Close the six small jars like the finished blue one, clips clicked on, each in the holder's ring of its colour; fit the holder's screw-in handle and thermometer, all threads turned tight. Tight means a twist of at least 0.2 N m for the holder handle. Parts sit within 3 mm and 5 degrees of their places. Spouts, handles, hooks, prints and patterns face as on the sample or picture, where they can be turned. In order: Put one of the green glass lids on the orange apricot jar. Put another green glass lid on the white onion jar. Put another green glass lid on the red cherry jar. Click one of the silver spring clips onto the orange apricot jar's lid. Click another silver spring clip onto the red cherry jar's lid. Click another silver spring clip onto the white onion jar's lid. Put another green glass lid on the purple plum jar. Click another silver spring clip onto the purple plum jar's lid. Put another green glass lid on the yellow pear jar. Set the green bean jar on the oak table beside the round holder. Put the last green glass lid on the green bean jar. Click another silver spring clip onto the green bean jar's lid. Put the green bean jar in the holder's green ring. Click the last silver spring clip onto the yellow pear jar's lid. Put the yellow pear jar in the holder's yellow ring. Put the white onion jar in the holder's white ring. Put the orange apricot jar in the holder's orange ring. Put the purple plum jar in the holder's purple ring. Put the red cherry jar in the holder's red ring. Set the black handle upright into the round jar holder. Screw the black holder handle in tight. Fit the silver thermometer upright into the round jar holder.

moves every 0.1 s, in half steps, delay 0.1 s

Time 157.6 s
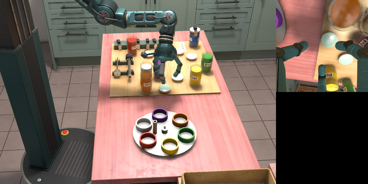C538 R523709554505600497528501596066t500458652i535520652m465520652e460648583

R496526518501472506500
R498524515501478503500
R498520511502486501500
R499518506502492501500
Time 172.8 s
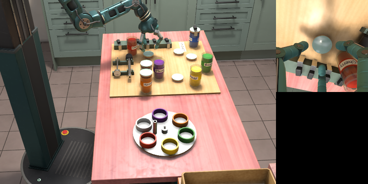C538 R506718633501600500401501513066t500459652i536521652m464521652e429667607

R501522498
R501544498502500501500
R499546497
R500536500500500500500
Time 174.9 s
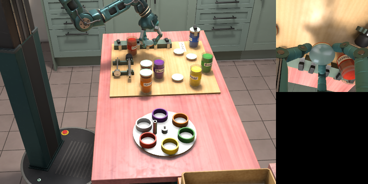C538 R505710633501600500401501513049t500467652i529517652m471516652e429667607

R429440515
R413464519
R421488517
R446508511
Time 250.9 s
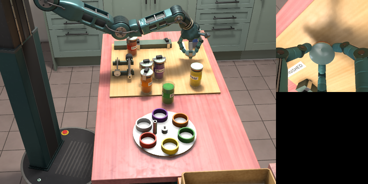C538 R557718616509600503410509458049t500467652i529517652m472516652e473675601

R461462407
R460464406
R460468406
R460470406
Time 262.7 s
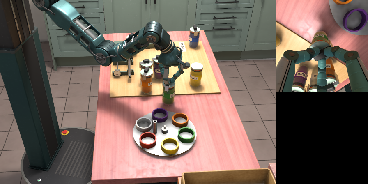C538 R525705539500600501401500484013t500485651i512507650m486508651e459684561

R500518500t499522487i478488485m526481479
R500524500t499525484i475486481m530479474
R500528500t499528481i471484478m533477470
R500530500t499528481m533477470
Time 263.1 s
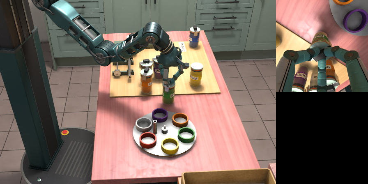C538 R525705539501600500401501484012t500486651i511506650m487508651e459685561

Rt500527482i470483475m533481472
R501520503
R501506503
R501498503
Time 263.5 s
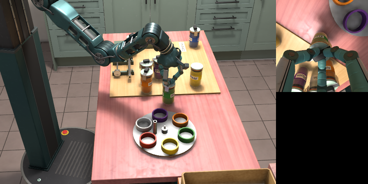C538 R525706538501600500401501484011t500486651i510506649m487508651e459685561

hold
hold
Rt500522487i477487482m528484479
Rt500519489i480489486m525486483
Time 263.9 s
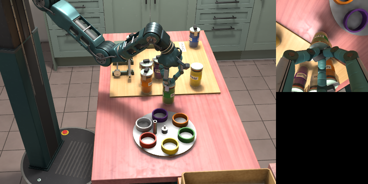C538 R525705539500600501401500484011t500486651i510506649m487508651e459685561

Rt500518490i481489487m524486484
Rt500509496i490494495m512493494
R500498500t500501500i499500500m501500500
R500498500t500499500i500500499m499500500
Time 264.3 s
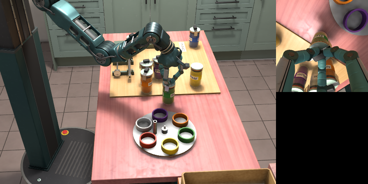C538 R525705539500600501401500484013t500485651i510506650m486508652e459685561

R500498500t500499499i501500499m499500499
R500496500t500499499i501501499m499500499
Rt500498499i502501499m498501499
R501486503500504500500t500490500i510506501m492505500
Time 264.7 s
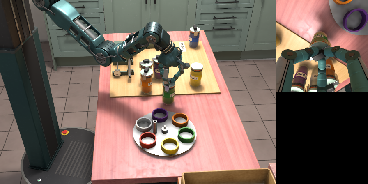C538 R525705539500600501401500484017t500482651i512507649m484509651e459684561

R501472503500508500500t500484501i516509503m486508501
R501470506500514500500t500481501i519511503m484509501
R501480506500516500500t500482501i518511502m484509501
R501490506500514500500
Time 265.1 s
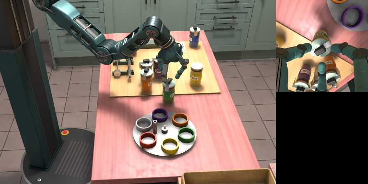C538 R525700540500600501400500492054t500463652i529517652m469518652e461683561

R501494506500512500500
R501498503499508502500i503502500
R500500500
hold
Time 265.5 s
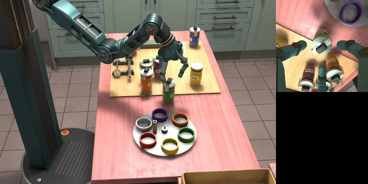C538 R525699540500600500400500499072t500455652i538522652m461522652e462682562

hold
R500540500
R501578503
R501584503
R502564501499500497500
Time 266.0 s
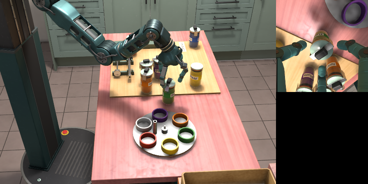C538 R525707540499600500400499499073t500455652i539522652m461522652e459686564

R500544500
R497528501
R498514499
R500506500
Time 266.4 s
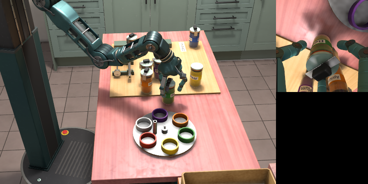C538 R526717540500600500400500499073t500455652i539522652m461522652e455691565

hold
hold
Rt500503500i498499500m502499500
Rt500508500i493496500m507496500
Rt500512500i490494500m510494500
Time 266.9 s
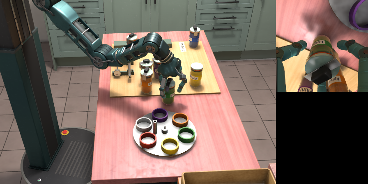C538 R526718540500600500400500499072t500456652i538522652m462522652e455691566

Rt500512500i490494500m511494500
Rt500503499i496498499m504498499
Rt500511496i486492495m514492495
Rt500520492i476486488m525485487
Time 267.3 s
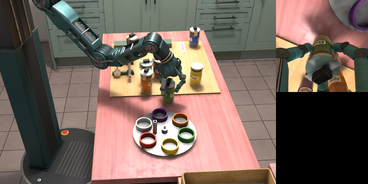C538 R526718540500600500400500499050t500467652i529517652m471517652e455691566

Rt500526489i469482483m532482482
R500492500
R500464500
R500432500
R500420500498500496500
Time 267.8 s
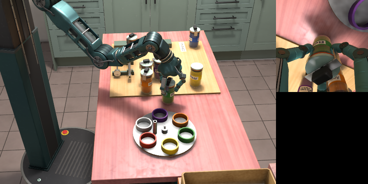C538 R526716540500600500400500499045t500469651i527516651m473516651e456691565

R497428501497500493500
R497452501495500490500
R497476501494500487500
R499490502494500487500
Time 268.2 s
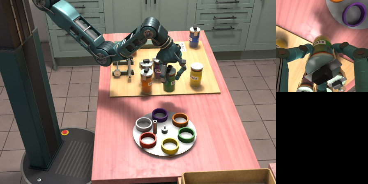C538 R526702540506600498400505499045t500469651i527516651m473516651e459687564

R499492502496500491500
R497494501499500494500
hold
R500498500
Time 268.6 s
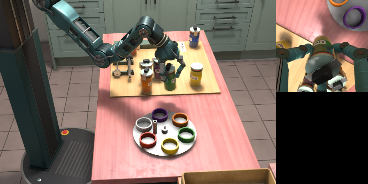C538 R526700541513599495401513499045t500469651i527516651m473516651e457690565

hold
hold
hold
B497500497
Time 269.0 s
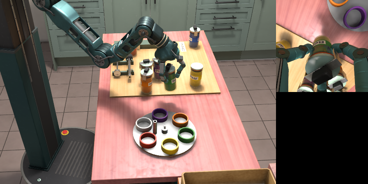C538 R526700541513599495401513499045t500469651i527516651m473516651e457690565

B489500487
B477501471
R491492499 B464502452
R486490496 B454503439
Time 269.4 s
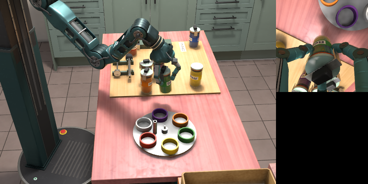C538 R518701535512599494401512503045t500469651i527515651m473516651e451690564

R488492497 B446504431
B441505425
B438505423
B438506425
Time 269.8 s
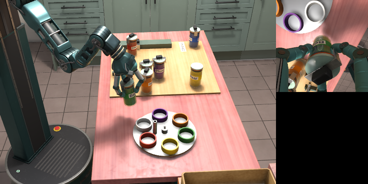C538 R478700515511599492404513523045t500469651i527516651m473516651e422690557

B441505429
B446505437
B454504447
B464503459
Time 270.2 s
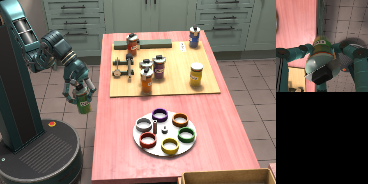C538 R434700504510599490411513543045t500469651i527516651m473516651e387690556

R506500501 B476502475
B489502489
R510502499 B502502495
B514502488
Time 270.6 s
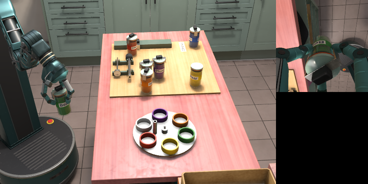C538 R420700504509599489414513549045t500469651i527516651m473516651e373690559

B526501473
R499500494 B537500457
B547499448
B555498441
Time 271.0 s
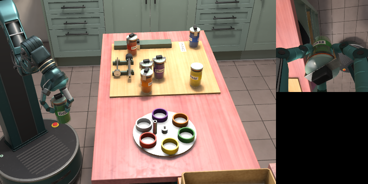C538 R420700488508599488417513555045t500469651i527515651m473516651e377690549

R500500496 B561497436
B563497433
B564496434
B562496434
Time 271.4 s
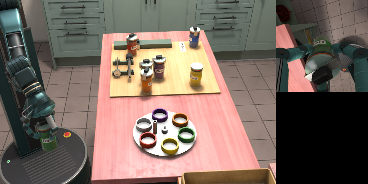C538 R414700454506599487428513568045t500469651i527515651m473516651e381690523

B558496440
B551497448
B543497457
B532498467
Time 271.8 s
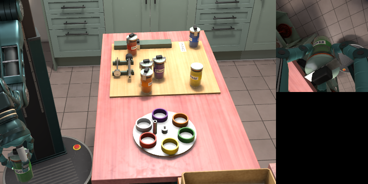C538 R401701423503599487440513579045t500469651i527515651m473516651e379689496

R500494507 B520498480
hold
R502492508 B502499505
B502499516
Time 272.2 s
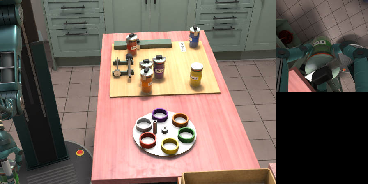C538 R395701414503599487445512582045t500469651i527516651m473516651e377690486

B504499526
B506499536
R504502498 B508499544
B510499552
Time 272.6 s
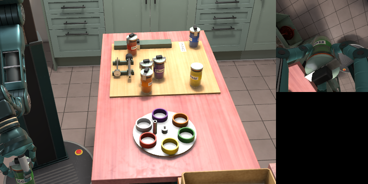C538 R409700416504599487438513577045t500469651i527516651m473516651e384690486

B511499559
B512499566
R502496501 B513499572
B514500578
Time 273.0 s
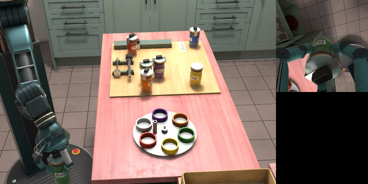C538 R437700423506599488425513565045t500469651i527516651m473516651e399690487

R502498501 B515500582
B515500584
Ri471482483m530482483 B515500586
B515500586
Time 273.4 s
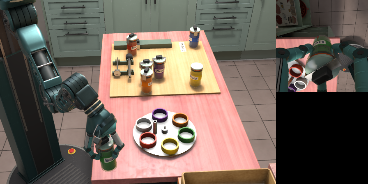C538 R472700439509599489412513546045t500469651i527515651m473516651e420690492

B515500583
B514500581
B513500577
B513500571
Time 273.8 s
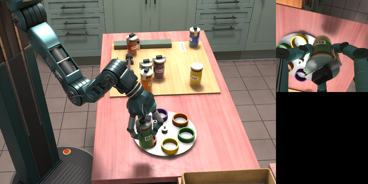C538 R502700463511599492404513524045t500469651i527516651m473516651e440690502

B512500564
B510500557
R498496499 B509500548
B507500538
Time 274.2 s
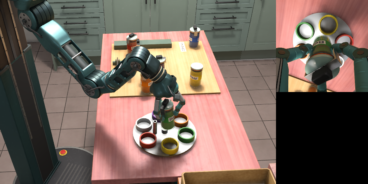C538 R521700485512599494401513507045t500469651i527515651m473516651e453690513

R497496498 B505499528
B504499517
R497496498
hold
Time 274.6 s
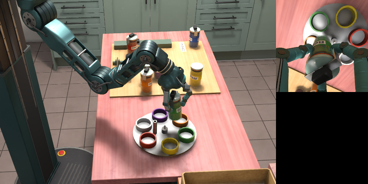C538 R527700495513599495401513499045t500469651i527516651m473516651e458690519

hold
Ri471482483m530482483
Ri471482483m529482483
R500498500i471482483m529481483
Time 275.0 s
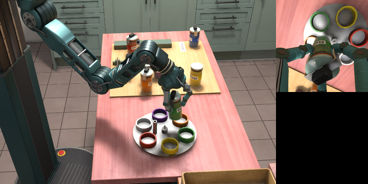C538 R527700495513599495401513499045t500469651i527516651m473516651e458690519

Ri471482483m529481483
Ri471482483m529481483
Ri471482483m529481483
Ri471482483m529481483
R500496500500498500500i471482483m529481483 B500500500
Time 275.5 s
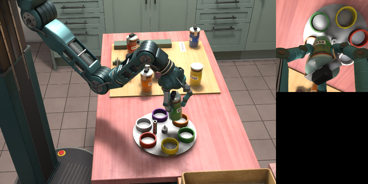C538 R527700494513599495401513500045t500469651i527516651m473516651e458690519

R506492494501492503500i471482483m529481483
R513488487500484504500i471482483m529481483
R519492481499476506500i471482483m529481483
R521500478500470507500i471482483m529481483
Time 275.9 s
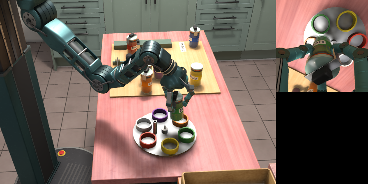C538 R529699492511599496401510491045t500469651i527516651m473516651e460687517

R522504476502468508500i471482483m529481483
R525508475502468508500i471482483m529481483
R526512474500468507500i471482483m529481483
R525514475501470506500i471482483m529481483
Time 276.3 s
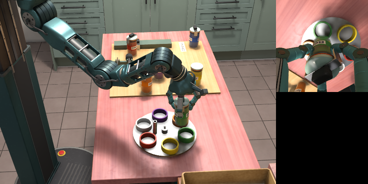C538 R534701487505600498405504468045t500469651i527516651m473516651e464678512

R520514479502474504500i471482483m529481483
R515514483502478504500i471482483m529481483
R509514489501486503500i471482483m529481483
R506510494499492502500i471482483m529481483
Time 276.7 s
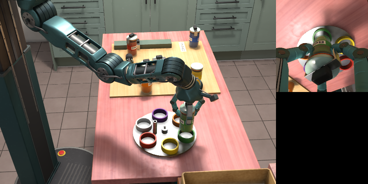C538 R538705483501600500413501451045t500469651i527516651m473516651e468667507

R501506498500496500500i471482483m529481483
Ri471482483m529481483
Ri471482483m529481483
Ri471482483m529481483
